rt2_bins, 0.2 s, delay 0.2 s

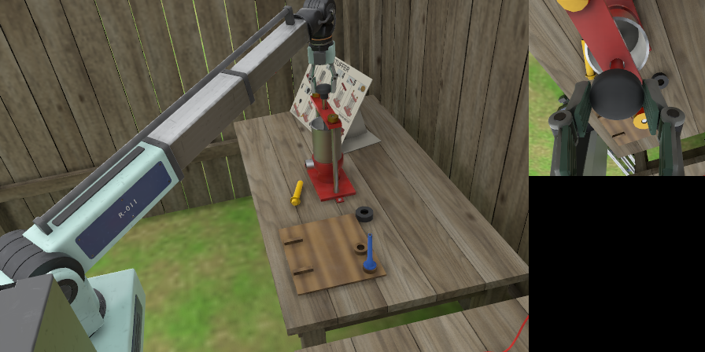R 667 -692 339, 0 0 -100, -41 -91 0, 46. Base. Camera -569 -367 936, 82 -7 -57, -17 -98 -13

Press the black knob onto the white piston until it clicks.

0 128 128 124 128 128 128 157 128 128 128
